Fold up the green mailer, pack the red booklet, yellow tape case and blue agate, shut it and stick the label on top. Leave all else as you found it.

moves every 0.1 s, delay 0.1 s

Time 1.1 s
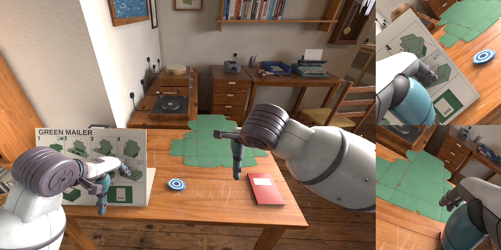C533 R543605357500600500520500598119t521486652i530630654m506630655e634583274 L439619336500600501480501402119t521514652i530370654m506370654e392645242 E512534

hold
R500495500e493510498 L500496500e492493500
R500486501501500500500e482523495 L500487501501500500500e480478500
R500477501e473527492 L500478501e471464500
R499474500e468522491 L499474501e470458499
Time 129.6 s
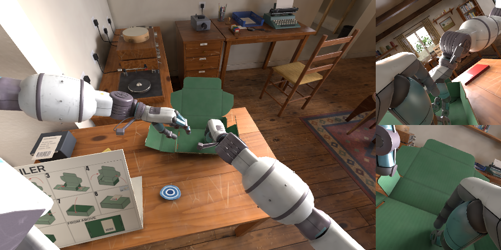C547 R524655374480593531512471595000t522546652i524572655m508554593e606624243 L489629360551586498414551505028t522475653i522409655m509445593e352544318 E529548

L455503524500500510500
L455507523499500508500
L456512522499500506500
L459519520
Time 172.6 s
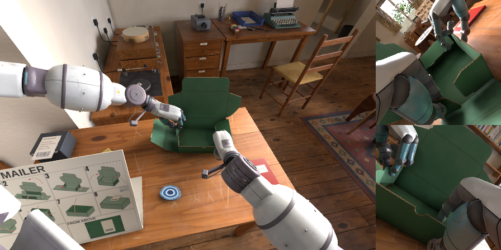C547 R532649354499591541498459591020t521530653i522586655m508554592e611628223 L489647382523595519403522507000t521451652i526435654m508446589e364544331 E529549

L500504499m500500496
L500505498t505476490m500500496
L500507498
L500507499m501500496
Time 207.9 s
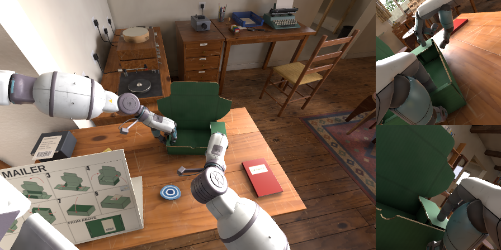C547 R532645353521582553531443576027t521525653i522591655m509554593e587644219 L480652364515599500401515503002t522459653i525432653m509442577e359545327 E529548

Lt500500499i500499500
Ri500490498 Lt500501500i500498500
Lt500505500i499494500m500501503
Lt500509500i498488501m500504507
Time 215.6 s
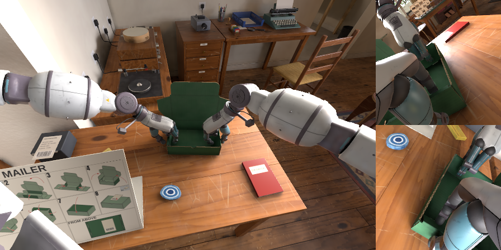C547 R533648363520598500402520502011t522535653i523580654m509555587e616573281 L480649364517599501401517502016t521468653i523417655m508446592e358544325 E529548

R501504502499500493500t501505499i501494499
R501503502i501494499
Lm499496512
Rt500505499i501494498
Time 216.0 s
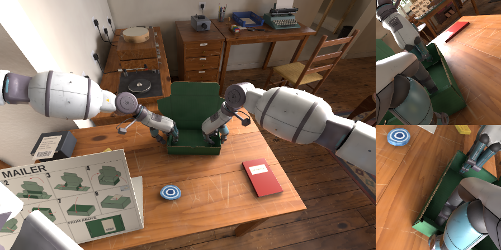C547 R534649363527596500404527502009t522537653i523579654m509555587e615571283 L480649364517599501401517502016t521468653i523417655m509446592e358544325 E529549

R502503502500500501500t500505499i501492498
R502503502500500503500t500506499i501491498
R503502502500500509500t501507499i501490498m500500499 Lm499497511
R505502502500500516500t501508498i502490497
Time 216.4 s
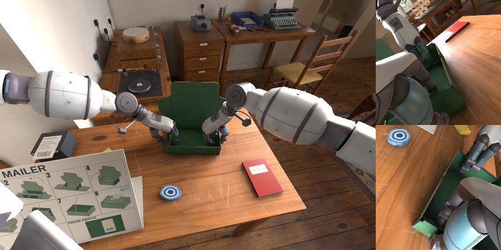C547 R534649363524597500403524502008t522538653i523578654m509555587e616573281 L480649364517599501401517502016t521468653i523417655m508446592e358544325 E529548

R507502502500500522500t501510498i502489497 Lm500497511
R507503501500500524500t501511498i502489497m500500499
R507504501500500525500t501510497i502488496e507532474
R506506502500500524500t501511497i502486496m500500498e503532477
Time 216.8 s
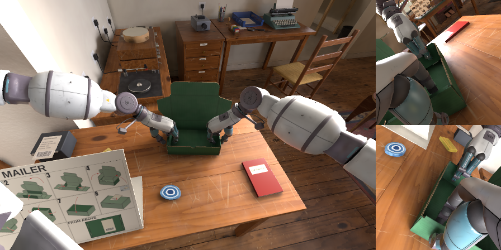C547 R534648363496600500400496502004t522541652i524576654m509555586e620584271 L480650364517599501401517502016t521468653i523417655m508446592e358544325 E529548

R504507502500500519500i502485495e499526483
Rt501511497
Rt502511497i503484495m500500499
Rt502512497i503483494
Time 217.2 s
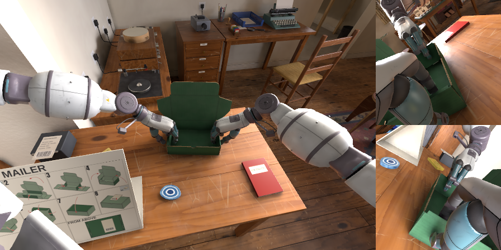C547 R535649363476597501403476502002t522542652i524575654m509555584e620590267 L480650364517599501401517502016t521468653i523417655m509446592e358544326 E529548

hold
Rt502514496i503482493m500500499
R500505502500500501500
R500508502500500503500t503515495m500501497
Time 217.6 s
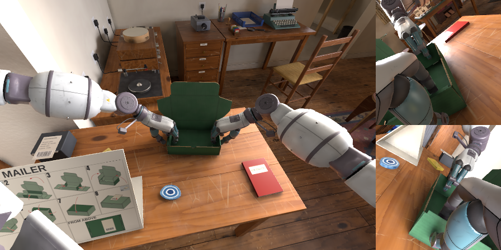C547 R535649363476597501403476502001t522542652i525575654m509555583e620590267 L480650364517599501401517502016t521468653i523417655m509446592e358544326 E529548

R500511502500500504500t502512497i502484495
R500516501t501510498i501486496m500501497
R499520501499500499500t501507499i501487496
R498523502499500496500t500509498i501489497
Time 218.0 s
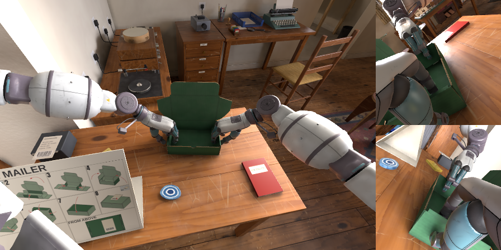C547 R536650364473596502404473502001t523543652i524574654m509556579e619592266 L480650364517599501401517502016t521468653i523417655m509446592e358544326 E529548

R498525502499500493500t500509497i501492497
R498527502498500491500t500508498
R498528502498500489500i501495498
R498527501497500489500
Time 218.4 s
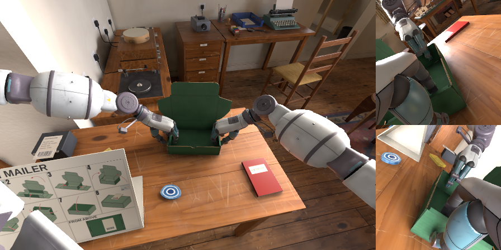C547 R535652365483599503401483502000t523542652i525568652m509557576e619589270 L480650365517599501401517502016t521468653i523417655m509446592e358544327 E529548

R498523501497500491500i500499500e496494510
R500518501497500498500t500508498e497500504
R502514501497500504500 Lm500497512
R502513501
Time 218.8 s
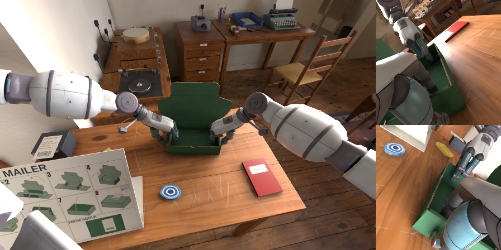C547 R535652364492600503400492502000t523542652i525569652m509556574e620586271 L480649364517599501401517502016t521468653i523417655m509446592e358544326 E529548

Rt500509498i500497500
hold
Rt500510498i500496499
hold
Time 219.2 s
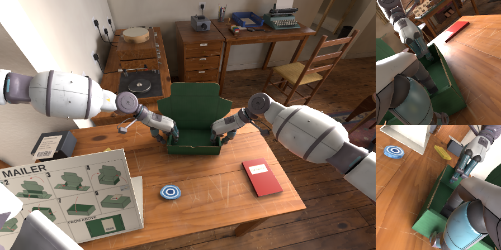C547 R535652364489599502401489502000t522542653i525568653m509557575e620586271 L480649364517599501401517502016t521468653i523417655m509446593e358544326 E529548

R501512501498500502500t501518494i502489495 Lm498498511
R501508501498500505500t502525491i503482492
R501510501498500505500t502525490 Lm499498510
R500515501t502526490i503481492
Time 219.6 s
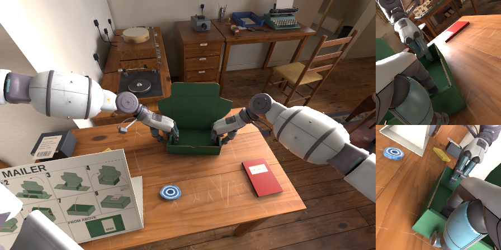C547 R535652364485599502401485502000t522543653i525567652m509557576e620587269 L480649364517599501401517502016t521468653i523417655m508447593e358544326 E529549

R499518501498500499500
R499521501
R499518501
R500512501
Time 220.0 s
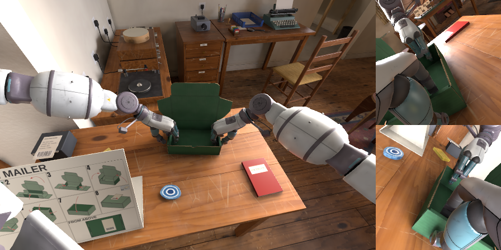C547 R536652364487599503401487502000t522543653i525567653m509557576e619587270 L480650365517599501401517502016t521468653i523417655m508447593e358544327 E529548

R500509501498500502500 Lm499498509
R500509501498500502500
hold
hold
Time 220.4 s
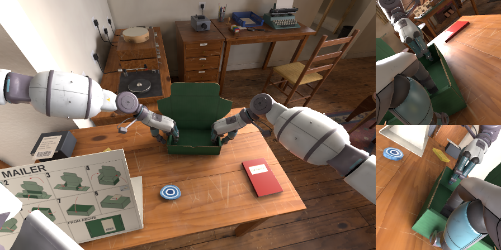C547 R536652364486599502401486502000t522543653i525567653m509557576e619588269 L480649364516599501401516502016t521468653i523417655m508447592e358544326 E529548

Rt502519494i503487495m500499502 Lm500498509
Rt501505499i501496499m500500501
Rt500499500i500501500
Lm500498509
hold
Rt500500499i500501500m500500501
Rt500497499i499505500m500500503 Lm500498508
Rt500493500i498510501m500496506
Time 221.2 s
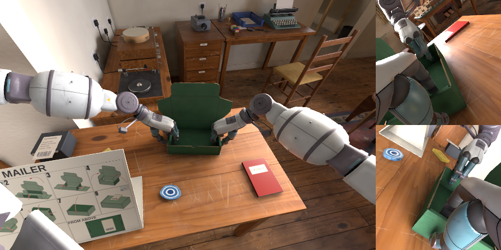C547 R535652364486599502401486502003t522540653i525569653m509558576e619588269 L480649364516599501401516502016t521468653i523417655m508447592e358544326 E529548

Rt500490500i498511501m499497513
Rt500494501i499509501m499499514
Ri499505501m499500514
Rt500501501m499502519
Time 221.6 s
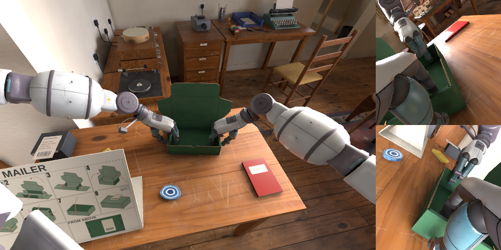C547 R536651364485599502401485502016t522531653i523582654m509554582e620588269 L480650364516599501401516502016t521468653i523417655m509446592e358544326 E529548

R498511501t500501500m499503519
R497507501498500500500m499505517
R497503501498500501500m500506517
R496500501e499497503
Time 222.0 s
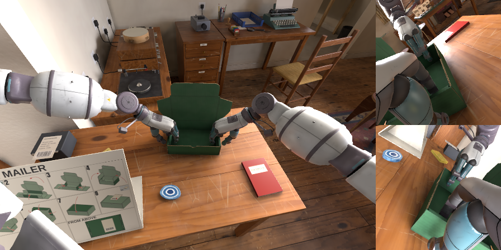C547 R536650364484599503401484503015t522532653i523584655m508553592e620588268 L480650364516599501401516502016t521468653i523417655m509446591e358544326 E529548

R496499501498499500500
R497501501m499504509
Ri500501500m499500506
Rm500500498 Lm499498510
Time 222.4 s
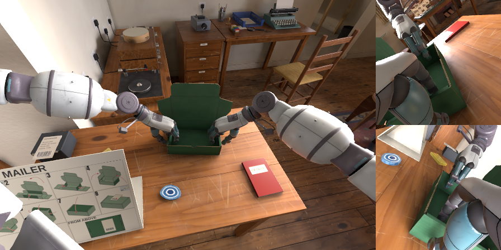C547 R535649363484599501401484502018t522532653i523583655m508558606e621587268 L480650364516599501401516502016t521468653i523417655m509446591e358544326 E529549

Rm500499494
Rm500499493
Rm500498495
Rm500499496 Lm500498510
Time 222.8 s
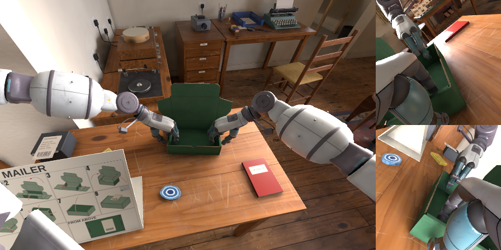C547 R535649363484599501401484502018t522532653i523584655m508557600e620586269 L480650364516599501401516502016t521468653i523417655m508446592e358544326 E529548

R500504503m500498495
hold
Rm500499497
Rm501499498
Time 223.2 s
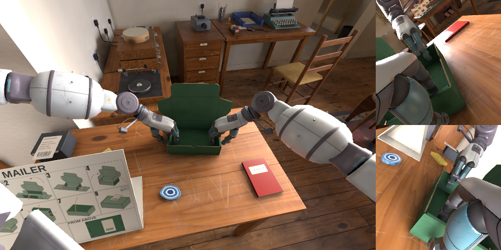C547 R535649363484599501401484502017t522532653i523584655m508555595e620587269 L480650364516599501401516502016t521468653i523417655m509446592e358544326 E529548

hold
Rm500500499
R500498502 L499505499
R500492502 L499492499
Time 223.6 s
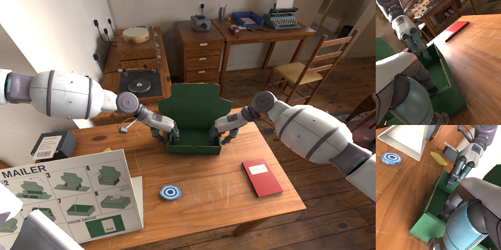C547 R535649363484599501401484502016t522532653i523584655m508554593e620587269 L480649364516599501401516502016t521468653i523417655m509446593e358544326 E529548

R500478501 L499476499
R500462500e509481503 L501459500m500500505
R500453499e510477504 L501451499m500502497
R500455498e508478504 L500454499m500502495
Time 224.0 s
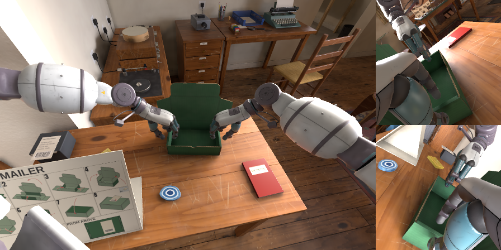C547 R535635363484599501401484502016t522532653i523584655m508555593e623580269 L480635363516599500401516502016t521468653i523417655m508446601e353540320 E529549

R500471499 L499469500m500501495
R500487501 L500486501m500501497
R500500501 Lm500500497
hold
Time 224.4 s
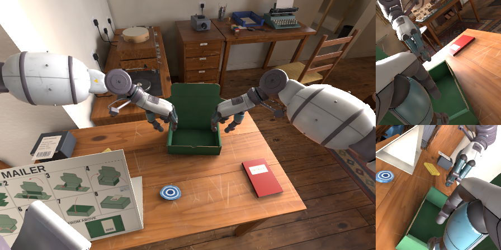C547 R535627363484599501401484502017t522532653i523584655m508555593e625576269 L479627363516599499401516502015t521468653i523417655m508447596e352539318 E529548

hold
Lm500499498
hold
R500501499 L500501499
